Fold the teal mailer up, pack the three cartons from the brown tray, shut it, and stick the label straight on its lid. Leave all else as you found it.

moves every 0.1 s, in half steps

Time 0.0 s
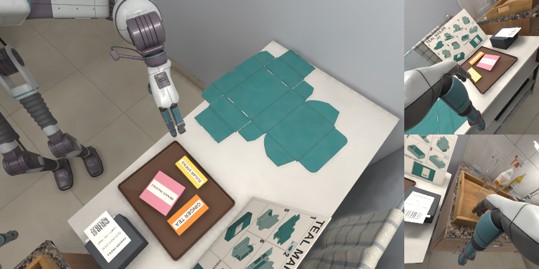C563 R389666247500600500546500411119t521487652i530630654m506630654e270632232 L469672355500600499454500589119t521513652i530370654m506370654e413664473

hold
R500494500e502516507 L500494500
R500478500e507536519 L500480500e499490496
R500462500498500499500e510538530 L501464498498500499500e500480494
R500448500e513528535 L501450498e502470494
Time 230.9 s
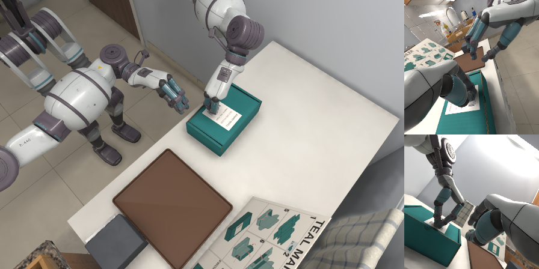C563 R479670361560565453553424463018t522538654i529577654m506577655e366650301 L506682371490599495539509592000t521446651i530436655m506440652e474649493

L500508500
hold
hold
R500500500
R498498501
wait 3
L500484500
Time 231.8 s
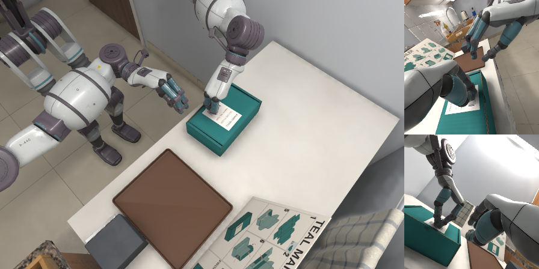C563 R478669361560565453553424463018t522538654i529577654m506577655e366650301 L506682371490599495539509592000t521446651i530436655m506440652e474649493

L502462501i499515494m500503499
L505450505498494499500t502492496i499507496m500496500
L507456512496486499500t501510501i499488501m500486502
L509464519494476498500t501523502i499486499m499480502
L514470525494470498500t501523503i500482501m500483502
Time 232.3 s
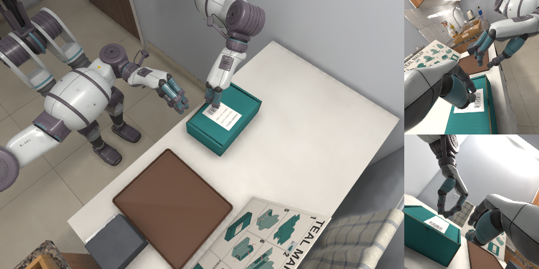C563 R479669361560565453553424463018t522538654i529577654m506577655e366650301 L507671373492599492530510595008t521455652i530427654m505427654e475647498

L515476529492468498500i500487500m500488500
L516476530493468496500m501494500
L515478527493468496500
L515476527492466498500
L517476528492466498500
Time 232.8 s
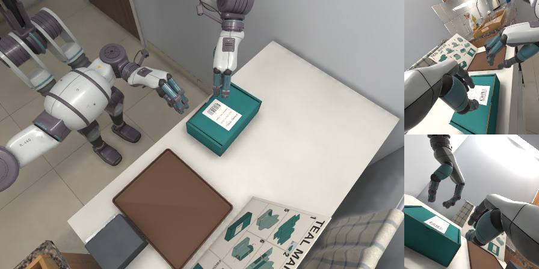C563 R479669361560565453553424463018t522538654i529577654m506577655e366650301 L512664380498599484501516599035t522470654i530414654m506415654e471647512

L515476527493468496500
L515478527493468496500
L515476527493466496500
L515476527493466496500
L514478525493470496500e482498532
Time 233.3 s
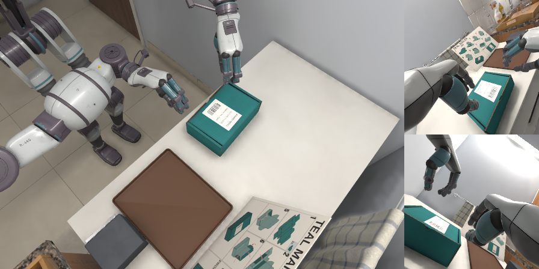C563 R479669361560565453553424463018t522538654i529577654m506577655e366650301 L516658387506597478471523593035t522470654i530414654m506415654e465647522

L508488515496482499500
L502496507
L500502500500498500500
hold
L500500500
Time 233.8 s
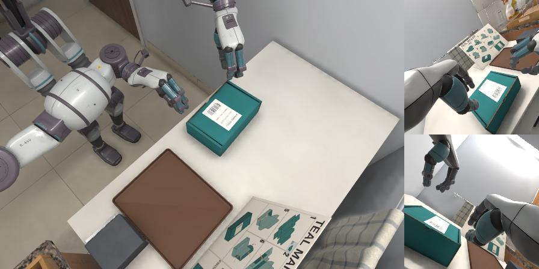C563 R479669361560565453553424463018t522538654i529577654m506577655e366650301 L517656389509597477464525590035t522470654i530414654m506415654e464647525

hold
hold
hold
hold
hold
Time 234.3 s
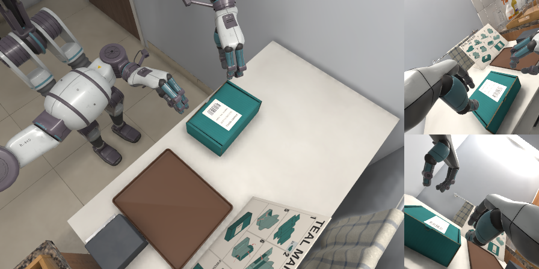C563 R479669361560565453553424463018t522538654i529577654m506577655e366650301 L517656389509597477464525590035t522470654i530414654m506415654e464646525

hold
hold
hold
